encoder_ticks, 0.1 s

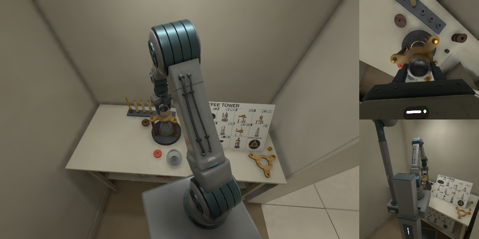R joints -8 34 -7 106 6 41 -18, 558 22 234, -1 0 -100, 27 -96 0, 59. Torso joints 597. Base. Head -19 52. Camera -5 125 861, 58 -21 -79, -33 -94 0
1959,2437,1971,3251,2111,2511,1844,59,597,0,0,2048,1828,2637

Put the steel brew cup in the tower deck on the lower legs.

1960,2444,1972,3252,2112,2503,1844,49,597,0,0,2048,1828,2637
